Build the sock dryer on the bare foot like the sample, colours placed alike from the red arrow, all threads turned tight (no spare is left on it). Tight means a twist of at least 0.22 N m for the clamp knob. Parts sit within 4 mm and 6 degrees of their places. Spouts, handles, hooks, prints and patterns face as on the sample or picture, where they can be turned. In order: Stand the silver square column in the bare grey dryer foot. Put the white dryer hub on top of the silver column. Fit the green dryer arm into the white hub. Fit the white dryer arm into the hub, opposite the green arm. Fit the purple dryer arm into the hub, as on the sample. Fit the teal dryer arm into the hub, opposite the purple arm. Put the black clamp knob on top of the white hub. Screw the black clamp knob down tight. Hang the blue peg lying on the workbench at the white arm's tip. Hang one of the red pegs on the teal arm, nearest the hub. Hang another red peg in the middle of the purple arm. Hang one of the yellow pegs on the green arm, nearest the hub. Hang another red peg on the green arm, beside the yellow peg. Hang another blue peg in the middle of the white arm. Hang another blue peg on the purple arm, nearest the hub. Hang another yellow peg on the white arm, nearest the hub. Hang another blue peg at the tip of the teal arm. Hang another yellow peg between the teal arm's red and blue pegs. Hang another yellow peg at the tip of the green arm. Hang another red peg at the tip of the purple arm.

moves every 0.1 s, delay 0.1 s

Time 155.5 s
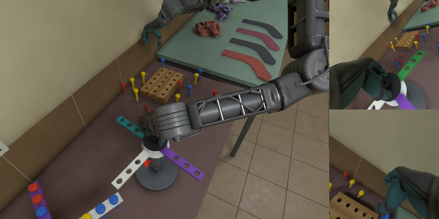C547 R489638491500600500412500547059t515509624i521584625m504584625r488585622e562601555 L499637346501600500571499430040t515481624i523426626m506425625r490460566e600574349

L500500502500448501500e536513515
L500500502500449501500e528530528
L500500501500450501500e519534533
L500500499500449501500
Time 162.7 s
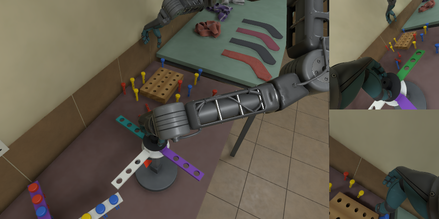C547 R489638491500600500412500547059t515509624i521584625m504584625r488585622e562601555 L499638346501600500569499428040t515481624i523426626m507426625r490460566e599575350

L499500502500449501500e536505509
L500500501500451501500e528514515
L500500501500453501500
L500500500500453501500e512522522
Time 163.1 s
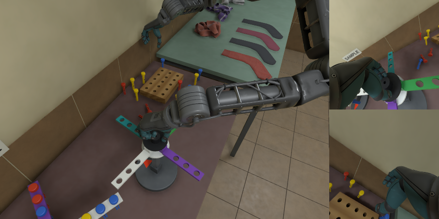C547 R489638491500600500412500547059t515509624i521584625m504584625r488585622e562601555 L499638346501600500599499488040t515481624i523426626m507426625r490460566e611578354

L499499500500450500500
L499501502500448500500
L500501501500447500500
L500501500500447500500
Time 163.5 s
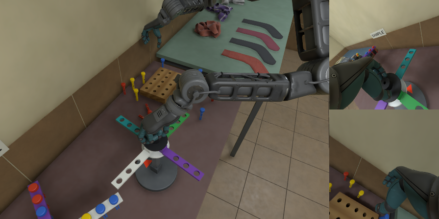C547 R489638491500600500412500547059t515509624i521584625m504584625r488585622e562601555 L499638347500600501585499553040t515481624i523426626m507426625r490460566e609592368

L500500500499446500500
L499500500499447499500
L499501501500447499500
L499501501500447499500e447512530
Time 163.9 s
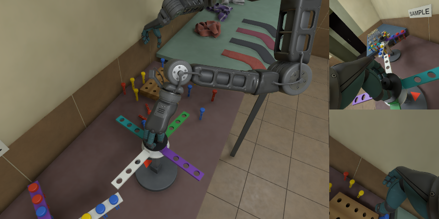C547 R489638491500600500412500547059t515509624i521584625m504584625r488585622e562601555 L499638346500600500527500596040t515481624i523426626m507426625r490460566e594603384

L499501502500447499500
L499500502500458499500
L499500502500478499500
hold
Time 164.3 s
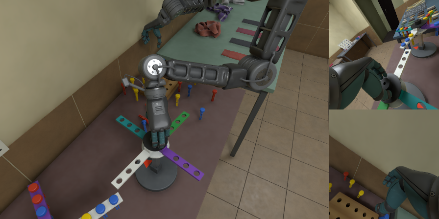C547 R489638491500600500412500547059t515509624i521584625m504584625r488585622e562601555 L499638346499600500464500593040t515481624i523426626m507426625r490460566e578604392

hold
L499500501t500495500i500506500m500505500
hold
Lt500495500i500507500m500505500
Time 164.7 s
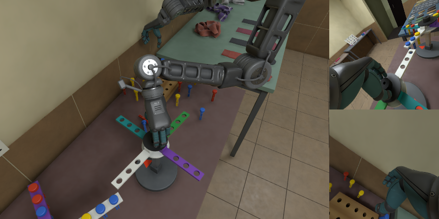C547 R489638491500600500412500547059t515509624i521584625m504584625r488585622e562601555 L499638346500600500463500593035t515479625i523429626m507428625r490460566e577604392

Lt500495500i500506500m500505500
Lt499500500m500505500
Lt500494498i500504498m500502499
Lt501486497i499506498m499504498r500500497
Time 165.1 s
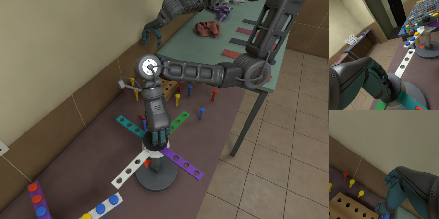C547 R489638491500600500412500547059t515509624i521584625m504584625r488585622e562601555 L499638346500600500463500593028t515477625i524434626m507433625r490460566e577604392

Lt502479494i499508497m499506497
L500499500500511500500t501481495r500500497
L500500499500531500500i499511497m500508497r500500497
L501500499500547500500e548496474
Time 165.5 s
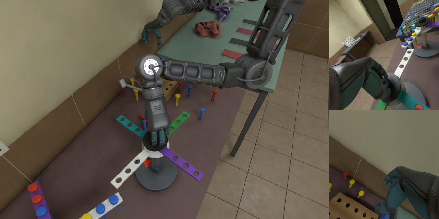C547 R489638491500600500412500547059t515509624i521584625m504584625r488585622e562601555 L499638346500600500480500598026t516474624i524433625m506433625r490460562e582604390

L502500499500553500500r500500497
L501500500500555500500r500499497
L500500500500555500500
L500499499501555500500e541471458
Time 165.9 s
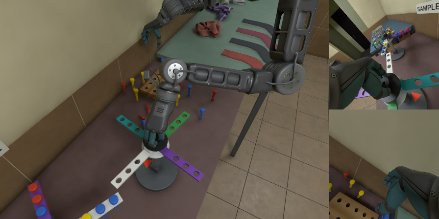C547 R489638491500600500412500547059t515509624i521584625m504584625r488585622e562601555 L499638347501600500552500586026t516474624i524434625m506433625r490459558e602599377

L501499499501554500500r500499498
L501499499501554500500
L500500500501553501500
L500499499501551501500t500482495r500499499
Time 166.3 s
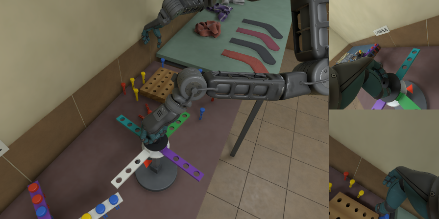C547 R489638491500600500412500547059t515509624i521584625m504584625r488585622e562601555 L499638347501600500596499528026t516474624i524434625m506433625r490458556e612584360

L500499499501548501500
L500499498500546500500
L500499498500546500500
L499499499501547500500
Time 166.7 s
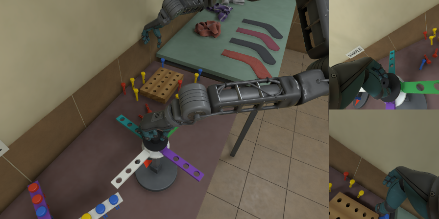C547 R489638491500600500412500547059t515509624i521584625m504584625r488585622e562601555 L499638346501600499594499465026t516474624i524434625m506433625r490457556e607575351

L499500499501550500500
L499499500501552500500
L499499500500553500500
L499499500500552500500
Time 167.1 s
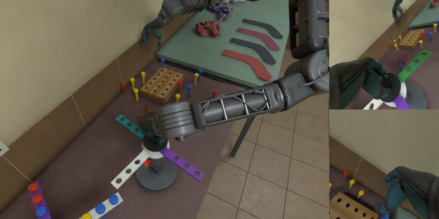C547 R489638491500600500412500547059t515509624i521584625m504584625r488585622e562601555 L499638346500600500549500413026t516474624i524434625m506433625r490457556e591576351

L499499500500539500500
L499499499500520499500
hold
L500499499499502499500
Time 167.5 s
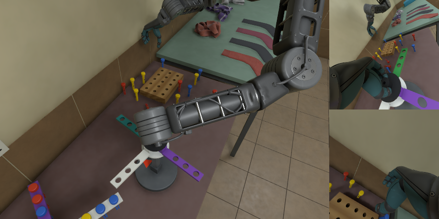C547 R489638491500600500412500547059t515509624i521584625m504584625r488585622e562601555 L499638346500600501516501401026t518475624i524433626m506434625r490457556e580575352

hold
hold
Lt496481495r500499500
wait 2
Lt497488497i499508498m500504499
Lt500497500i500502500m500501500
Lt500502500i500498500m500499500
Lt500503500i500497500m500497500
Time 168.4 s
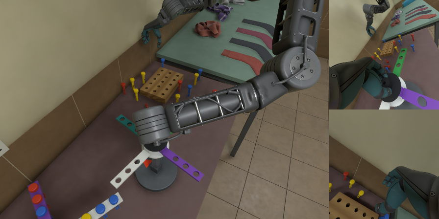C547 R489638491500600500412500547059t515509624i521584625m504584625r488585622e562601555 L499638346500600500516500401029t518476625i524432626m506433625r490456556e580575352

L501500500t499505500i500493500m500494500r500501501
Lt498505500m500494500r500502504
Lt498503500r500501505
Li499500499r500501505
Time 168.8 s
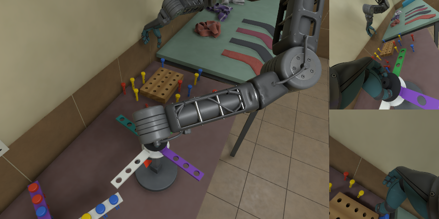C547 R489638491500600500412500547059t515509624i521584625m504584625r488585622e562601555 L499638346500600500515500401040t517481625i524425626m506426625r490458559e580575352

L500500500500498500500t499506499i499494499m500493500r500501505
L500500500500491500500t499518500i500482500m500482500r500501505
L500500500500485500500t499524500i500476500m500476500r500501504
L501500500501482500500
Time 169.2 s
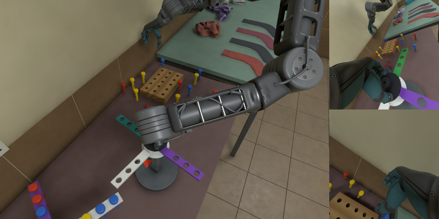C547 R489638491500600500412500547059t515509624i521584625m504584625r488585622e562601555 L499638346500600500526500403073t515497625i524408626m506409626r490459565e583576351

L500500500501484501500t500503500i500498500m500498500
L500500500500490500500t500504500i500496500m500496500
hold
hold
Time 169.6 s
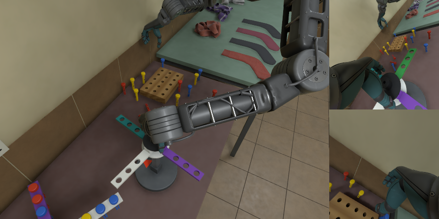C547 R489638491500600500412500547059t515509624i521584625m504584625r488585622e562601555 L499638346500600500540500408092t515507625i524399626m506400626r490460566e587576351

L500501500
L500505500
L500508500
L500509500
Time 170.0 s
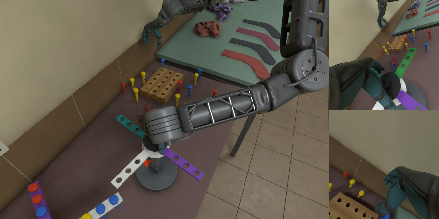C547 R489638491500600500412500547059t515509624i521584625m504584625r488585622e562601555 L499639346500600500540500408094t515508624i524398626m506399625r490460566e587577352

L500508500
hold
hold
Lt500498500i500502500m500502500
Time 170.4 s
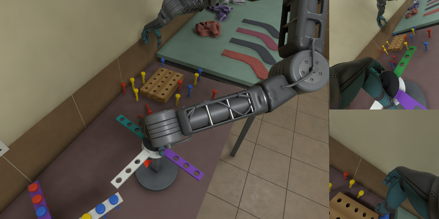C547 R489638491500600500412500547059t515509624i521584625m504584625r488585622e562601555 L499641346500600500540500408094t515508624i524398626m506399625r490460566e586577352

Lt500488500i500512500m500512500
Lt500488500
Lt500490500i500509500m500510500
Lt500497501i500497500m500499500r500500499
Lt500489502i499500501m500503500r500500497
Lt500482501i499505501m500507499
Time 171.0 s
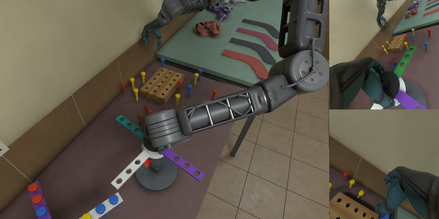C547 R489638491500600500412500547059t515509624i521584625m504584625r488585622e562601555 L499641346500600500540500408079t515500625i524406626m506406625r490460566e586577352

L500500500500505500500t500484501i499508501m500509500r500500497
L500501500500513500500t500485500i499510501m500510500r500500497
L500501500500518500500t500485500i499510501r500500497
L500501500500520500500t498484500r500500497
